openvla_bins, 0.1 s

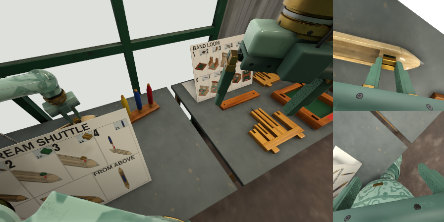R 157 -15 242, 0 65 76, 98 16 -14, 110. L -423 33 623, 1 65 76, 74 -52 43, 25. Camera 1386, 0 -64 -76

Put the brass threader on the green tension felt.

128 128 128 128 128 128 255 128 129 130 128 122 135 0
